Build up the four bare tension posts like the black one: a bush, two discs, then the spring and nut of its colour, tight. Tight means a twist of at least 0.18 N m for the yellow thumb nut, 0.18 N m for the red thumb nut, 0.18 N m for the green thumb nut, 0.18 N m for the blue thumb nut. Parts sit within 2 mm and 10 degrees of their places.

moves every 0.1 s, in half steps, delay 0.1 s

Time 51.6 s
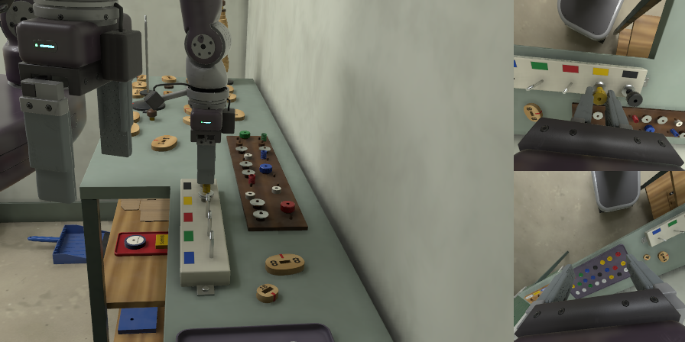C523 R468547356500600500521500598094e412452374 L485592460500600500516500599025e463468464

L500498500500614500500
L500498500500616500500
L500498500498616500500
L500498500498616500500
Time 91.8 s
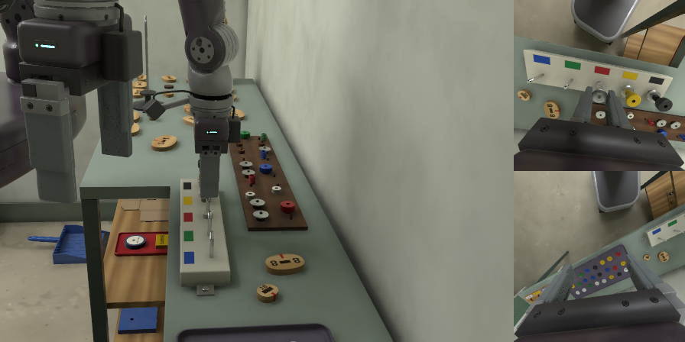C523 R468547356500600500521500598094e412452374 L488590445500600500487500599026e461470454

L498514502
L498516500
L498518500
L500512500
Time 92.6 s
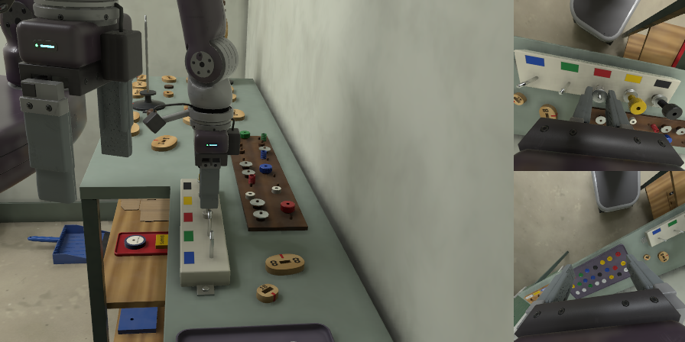C523 R468547356500600500521500598094e411453374 L488595445500600500487500599026e464473454

L498512502
L498526502
L498524500
L498516500500500500510
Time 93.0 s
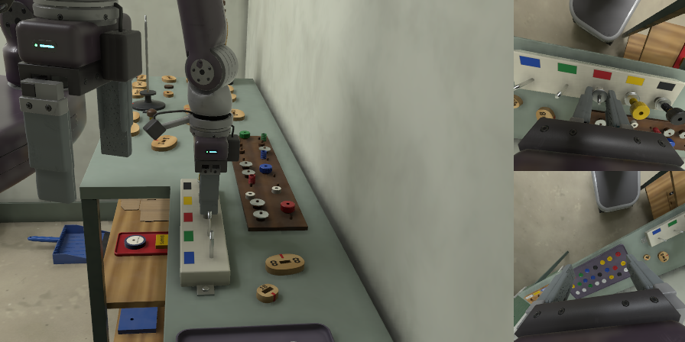C523 R468547356500600500521500598094e411453374 L488599445500600500487500599026e466476453

hold
hold
hold
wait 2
L498476500
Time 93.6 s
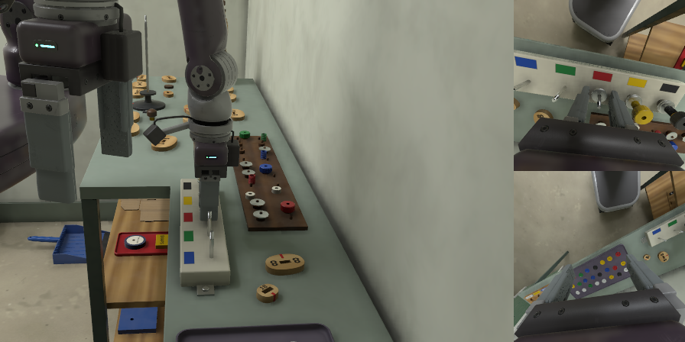C523 R468547356500600500521500598094e411453374 L488600445500600500487500599036e467477452

L499448504
L503422516500494500500
L507412535500486500503
L518432568500484500500
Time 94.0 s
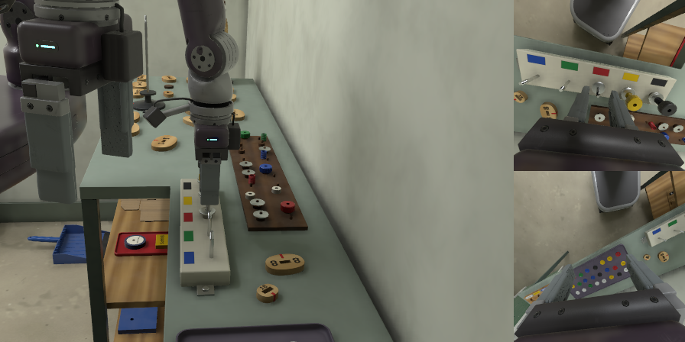C523 R468547356500600500521500598094e411453374 L488589447500600500484500599036e458467458

L526462595500484500500
L530488610500484502500
L532498614502484502500
L532506614502484500500
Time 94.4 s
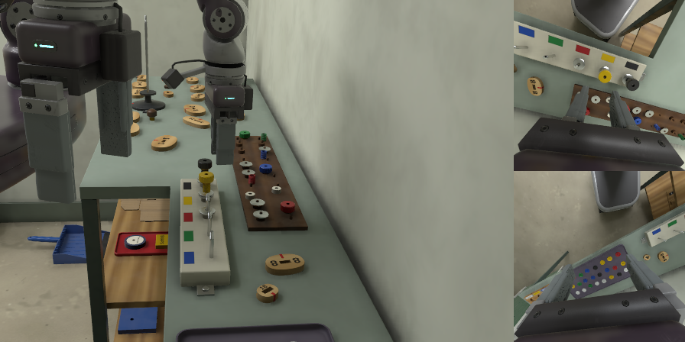C523 R468547356500600500521500598094e411453374 L494582466500600499472501596039e458465470

L530512612502484500500
L530518612502484500500
L530522612504482499500
L530524610504484499500
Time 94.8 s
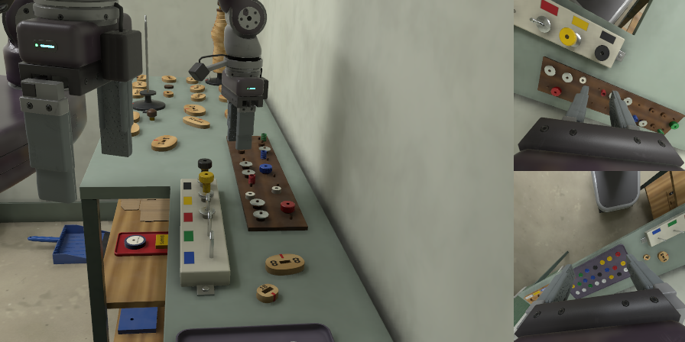C523 R468547356500600500521500598094e411453374 L500585489500600499462501592039e464470483

L530524612502484500500
L530526612502484500500
L530530610502484500500
L528532604502484500500
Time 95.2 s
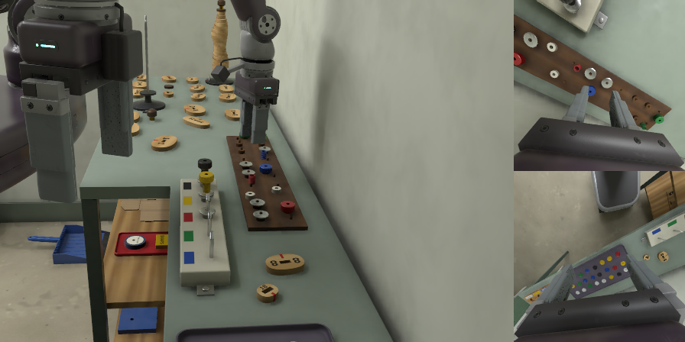C523 R468547357500600500521500598094e411453374 L507590512499600499451501587039e469479497

L525532599504484499500
L522530585503484497500
L518528568502484498500
L511524541502490500500
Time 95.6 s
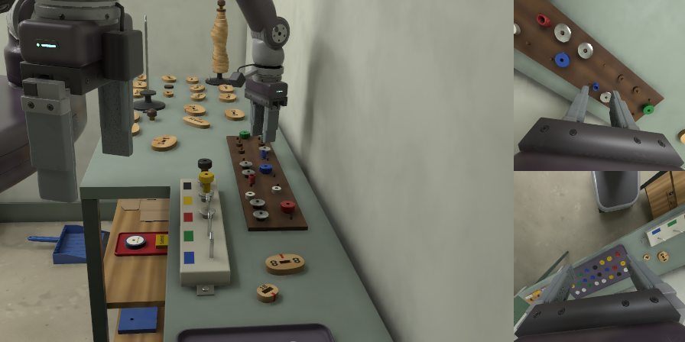C523 R468547357500600500521500598094e411453374 L512597532500600499441501581039e473489507

L502520518
L499512504
hold
hold
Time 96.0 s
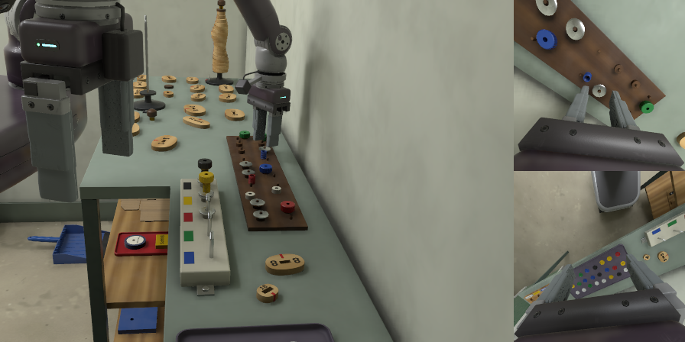C523 R468547357500600500521500598094e411453374 L513601536500600500439500579039e474493509

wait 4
L498496498
hold
hold
hold
L497508497
L497518497
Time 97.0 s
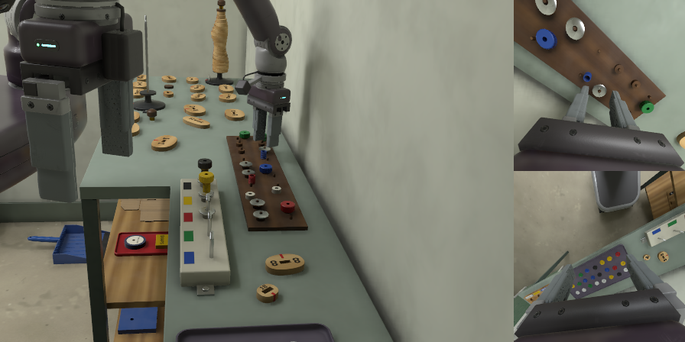C523 R468547357500600500521500598094e411453374 L513601535500600500439500579039e474493509

L497518497
L498512498
hold
hold
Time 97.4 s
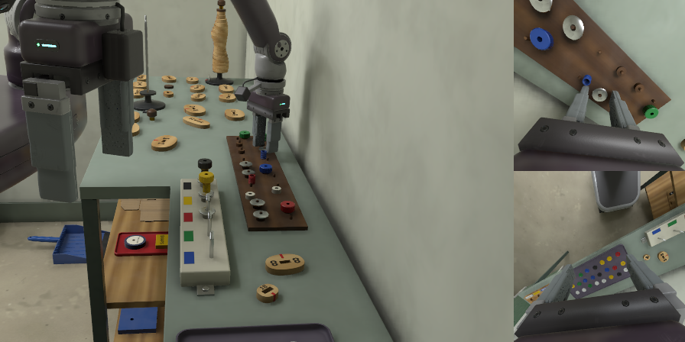C523 R468547357500600500521500598094e411453374 L513604535500600500439500579039e475495509

hold
L498498498500500498484
hold
hold
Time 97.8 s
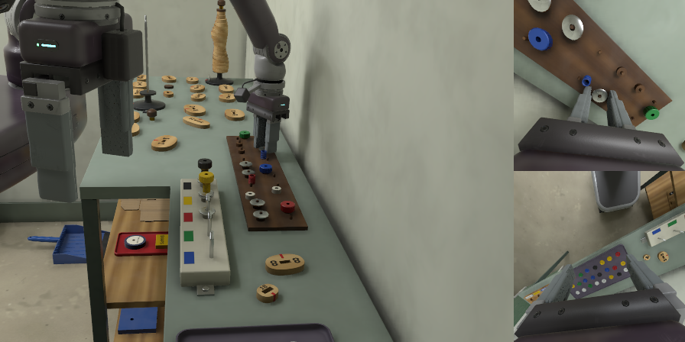C523 R468547357500600500521500598094e411453374 L513605535500600500439500579026e475495509

hold
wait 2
L498476498
L494456493
L488446464500506500500
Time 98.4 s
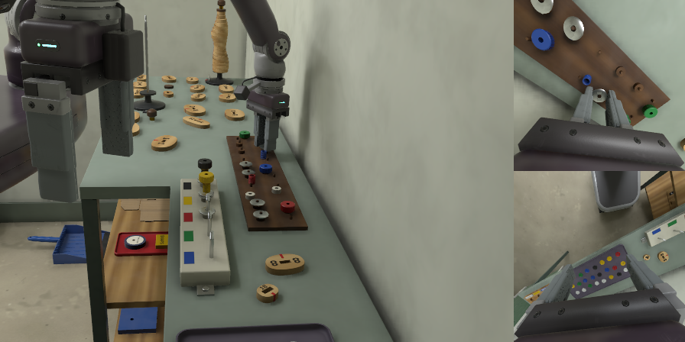C523 R468547357499600500521500598094e411453374 L513602535500600500439500579026e474494509

L477450429500512502500
L472458406500516502500
L470470398500516500500
L470478396500516500500
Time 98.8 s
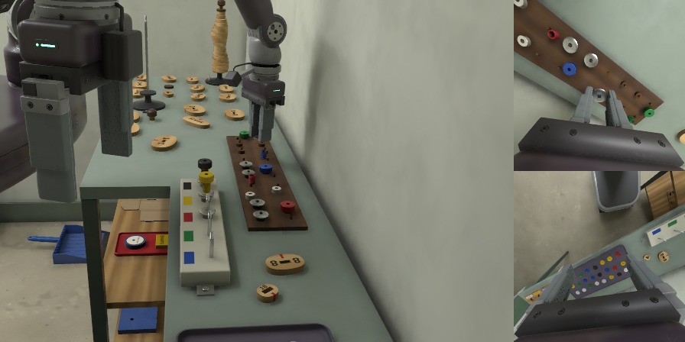C523 R468547357499600500521500598094e411453374 L508592518500600501447500585026e470480498

L468482396498516500500
L465484395498518500500
L467486394498516500500
L467488394498516500500
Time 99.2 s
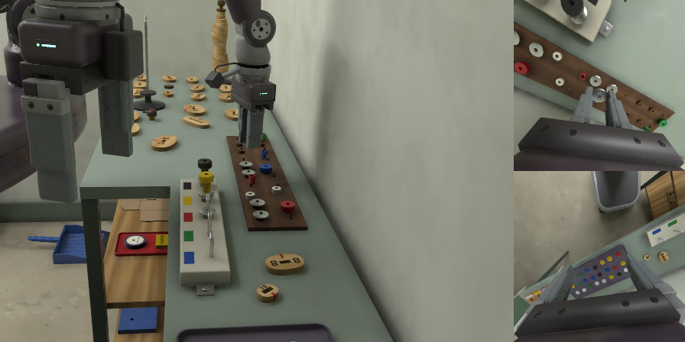C523 R468547357499600500521500598094e411453374 L502589496501600501457500590026e466473485

L468488396498516500500
L468490396498516500500
L467492394498516502500
L468494396498516502500
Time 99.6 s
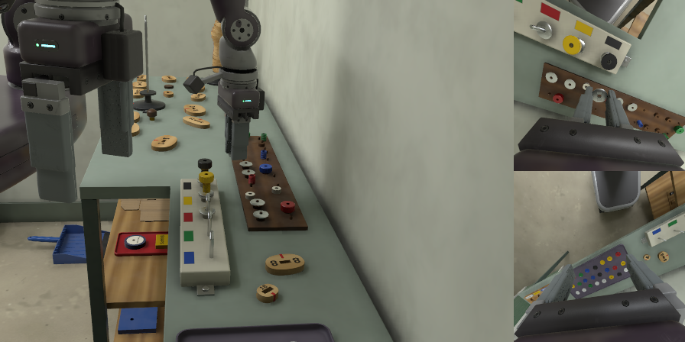C523 R468547356499600500521500598094e411453374 L496587474500600501468499595026e462469472

L468496396498516500500
L469498400498516500500
L472498408498518500500
L475502421498518500500
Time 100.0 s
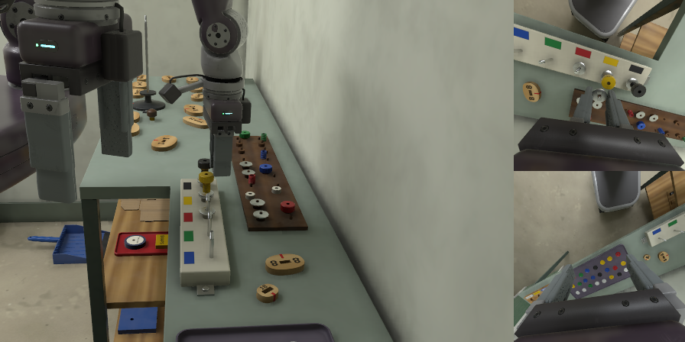C523 R468547356500600500521500598094e411453374 L490587454500600501479499598026e459468460

L480506437498516500500
L488512464
L495516487
L498512498
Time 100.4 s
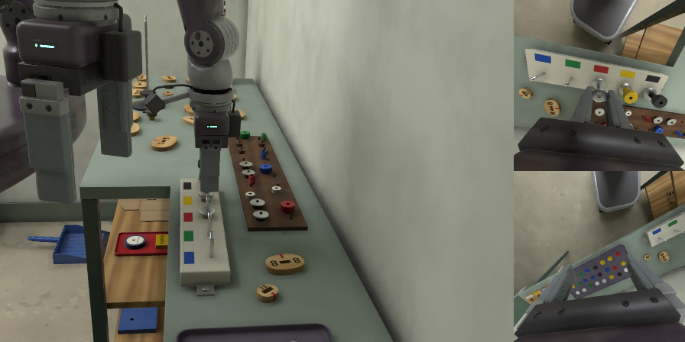C523 R468547356500600500521500598094e411453374 L488589445500600501486499599026e459469455

hold
hold
hold
hold
hold
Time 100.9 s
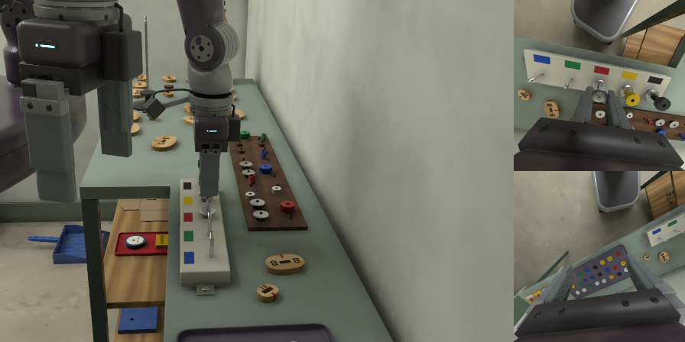C523 R468547356500600500521500598094e411453374 L488590445500600500486500599026e460470455

hold
hold
hold
L500500502
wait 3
L496504501
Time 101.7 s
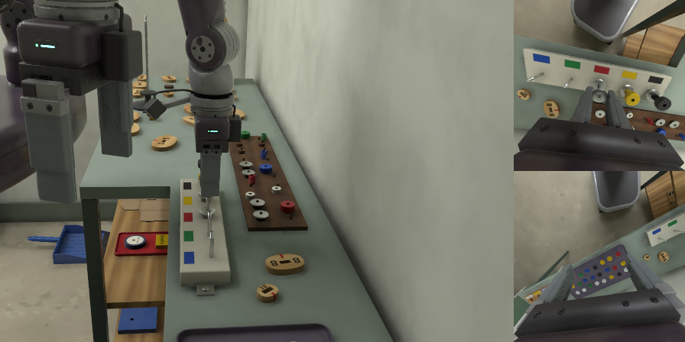C523 R468547356500600500521500598094e411453374 L488590445500600500486500599026e460470455

L496510501
L498516500
L498518500
L498518500
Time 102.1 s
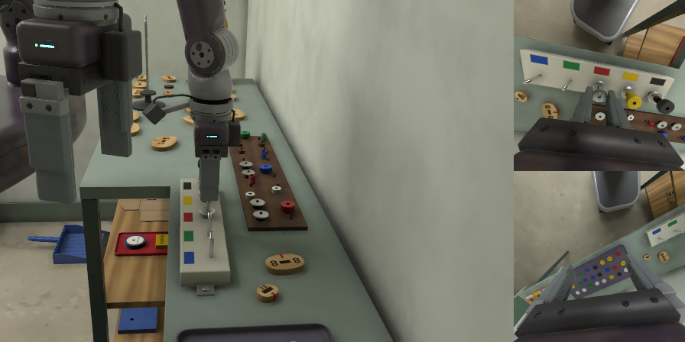C523 R468547356500600500521500598094e411453374 L488593445500600500486500599026e462472454

L498512500
hold
L498500500
hold
hold
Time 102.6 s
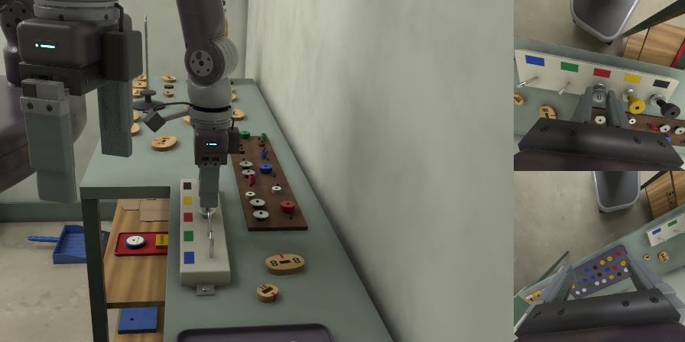C523 R468547356500600500521500598094e411453374 L488595445500600500486500599026e463473454

L500510500
L498520500
L498520500
L498512500500500500511
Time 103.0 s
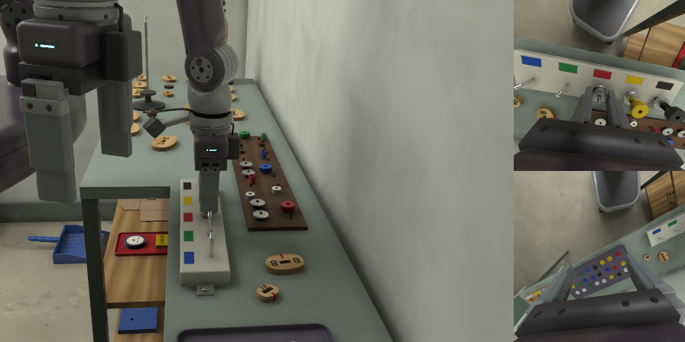C523 R468547356500600500521500598094e411453374 L488598445500600500486500599026e465476453

hold
hold
hold
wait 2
L498480502
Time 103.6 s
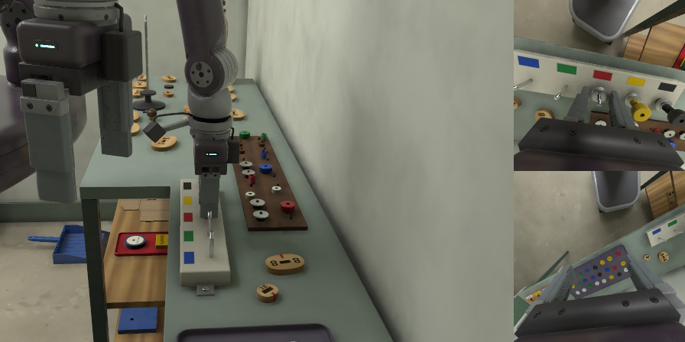C523 R468547356500600500521500598094e411453374 L488599445500600500486500599037e465476453

L499458504500496500500
L505438515500474498500
L511432530500452498489
L521456559500438500500
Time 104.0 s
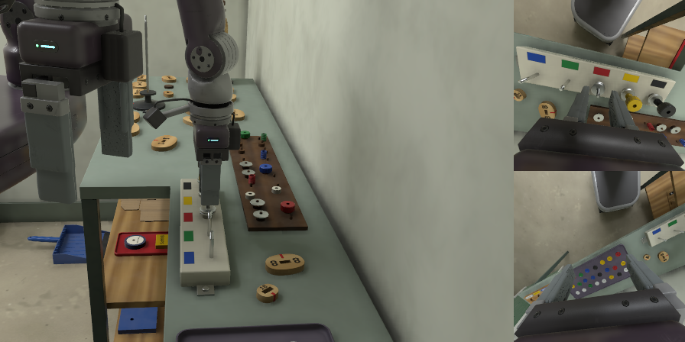C523 R468547356500600500521500598094e411453374 L489590447501600500475500597037e459468457

L532486583500434502500
L539510596500436502500
L539520598500436500500
L536526594502436500500
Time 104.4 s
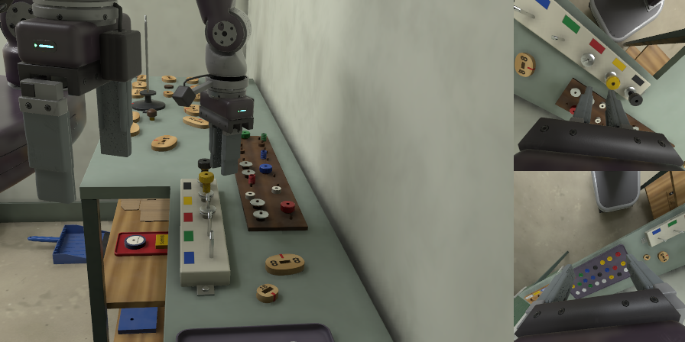C523 R468547356500600500521500598094e411453374 L495587464500600499435500576026e463470468

L534528593502434500500
L533530587502434500500
L529530580502436500500
L524530564504436499500
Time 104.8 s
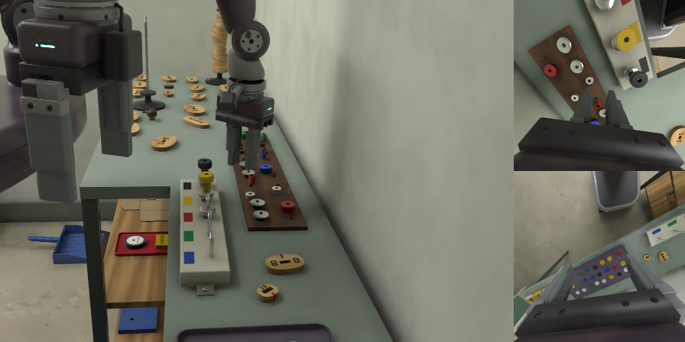C523 R468547356500600500521500598094e411453374 L502594482499600499407500538026e470476479

L519528549504440499500
L510524529502460498500
L502520512
hold
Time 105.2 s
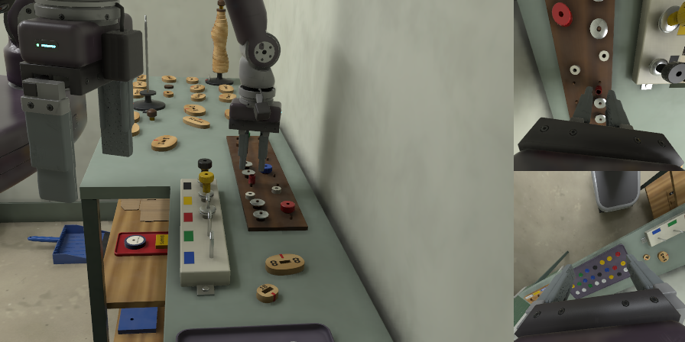C523 R468547357500600500521500598094e411453374 L506599491500600499400500504026e473481484

L498502500
hold
hold
hold
L498510500
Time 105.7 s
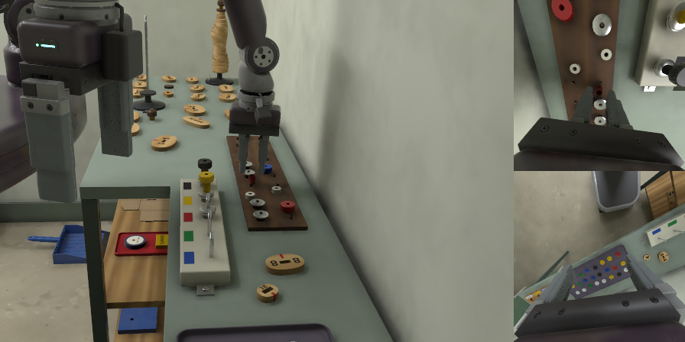C523 R468547357500600500521500598094e411453374 L506600491500600500400500504026e474481484

L500518500
L500518500
L500510500
hold
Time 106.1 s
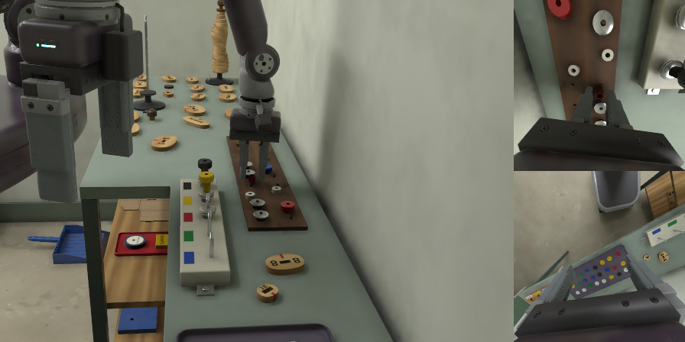C523 R468547357500600500521500598094e411453374 L506604491500600500400500504026e475484484

hold
L498500500500500500484
L498500500
hold
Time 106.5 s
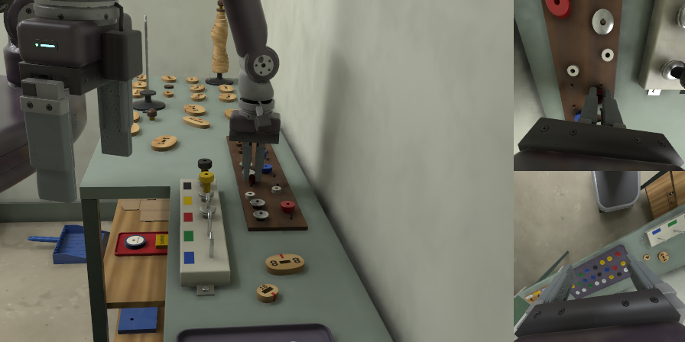C523 R468547356500600500521500598094e411453374 L506604492500600500400500504013e476484484

hold
L498498498500500500497
L498498498500500500497
L498498500500500500497
L498498500500500500497
L498498500500500500497
L498494498500500500497
L498476498500500500497
L497456495500504500497
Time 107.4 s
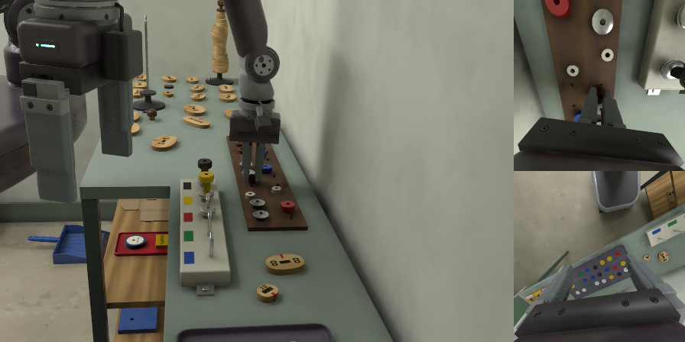C523 R468547357500600500521500598094e411453374 L506603491500600500400500504013e475483484

L487442466500530500497
L472438434500560500497
L463446412500576500506
L459460402500578500500
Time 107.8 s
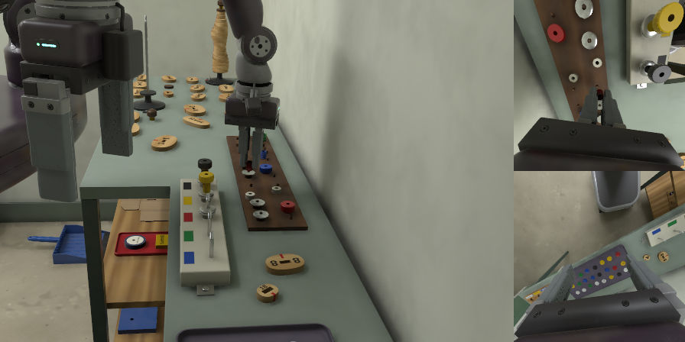C523 R468547357499600500521500598094e411453374 L502592483501600500405500532013e467473476

L458470399498578500500
L458476397498578502500
L458482400498578502500
L459488404498578500500
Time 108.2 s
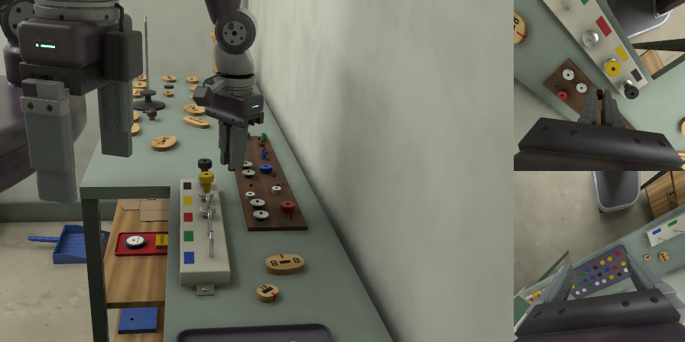C523 R468547356499600500521500598094e411453374 L494586461500600501436499577013e460468464

L466496419496578501500
L473502438497572503500
L484512464498546502500
L493518485e515508485
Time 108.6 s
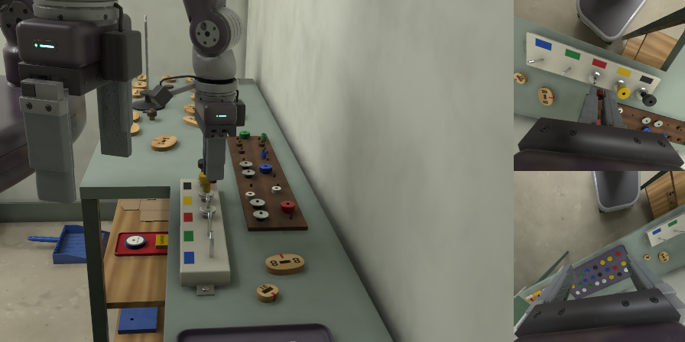C523 R468547356500600500521500598094e411453374 L488585446500600500483500599013e457467456

L497512497
hold
L498500500
hold
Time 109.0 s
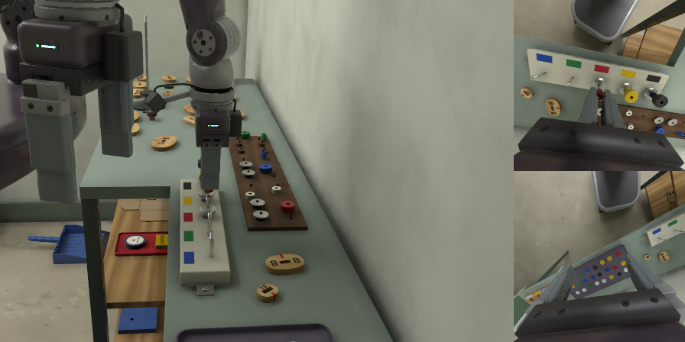C523 R468547356499600500521500598094e412452374 L488588445500600500486500599013e459468455

hold
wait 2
L498502500
L498508500
L498516500
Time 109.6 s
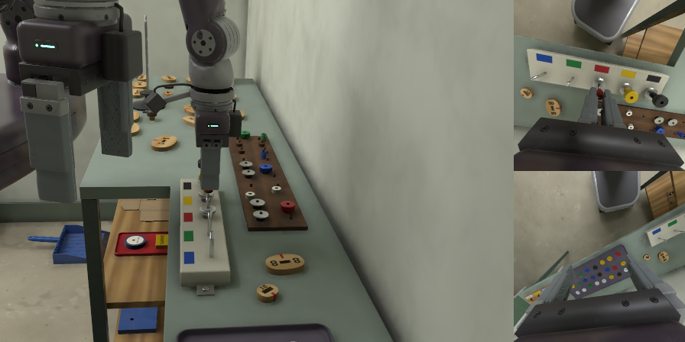C523 R468547356500600500521500598094e412452374 L488588445500600500486500599013e460469455

L498518500
L498516500
L498512500
hold
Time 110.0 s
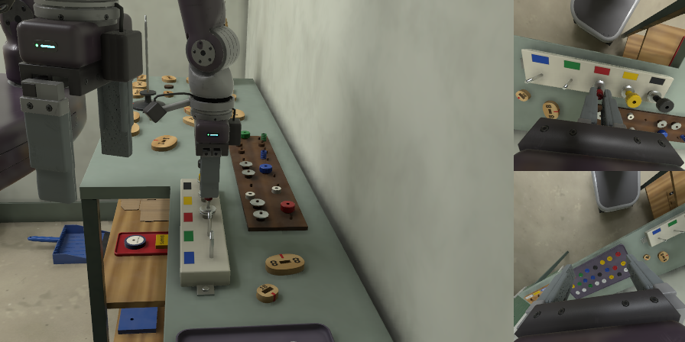C523 R468547356500600500521500598094e412452374 L488592445500600500486500599013e462471454

hold
hold
L498508500
L498516500
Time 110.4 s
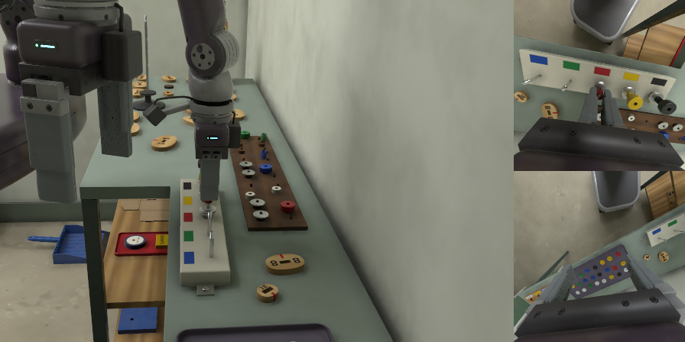C523 R468547356500600500521500598094e412452374 L488593445500600500486500599013e462472454

L498514502
L500508502500500498510
hold
hold
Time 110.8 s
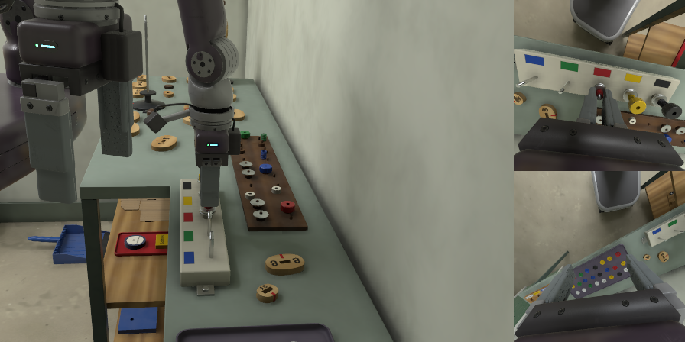C523 R468547356500600500521500598094e412452374 L488596445500600500486500599023e464473454

hold
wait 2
L496476501
L503456503
L534458517
